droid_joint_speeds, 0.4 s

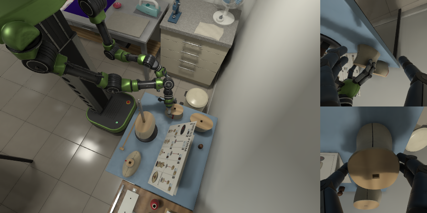R joints -27 41 51 -43 -91 -67, 707 -4 835, 28 3 -96, -15 99 -1, 91, tips 0 -54 145, 12 53 147, -12 56 147. L joints -5 -3 112 -13 -62 -100, 583 139 855, 48 -49 -73, 57 80 -17, 105, tips 0 61 146, 12 -60 147, -12 -61 146. Torso joints 591. Base. Camera 804 -492 1921, -16 39 -91, 92 39 1

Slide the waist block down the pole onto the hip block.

[0.00, -0.01, 0.07, 0.00, -0.04, -0.04, 0.22, 0.000, -0.010, 0.002, 0.000, 0.014, 0.000, 0.000, 0.008, 0.000, 0.00, 0.00, 0.00, 0.00, 0.00, 0.00, 0.16, 0.000, 0.000, 0.000, 0.000, 0.000, 0.000, 0.000, 0.000, 0.000, 0.000, 0.000, 0.000, 0.000]
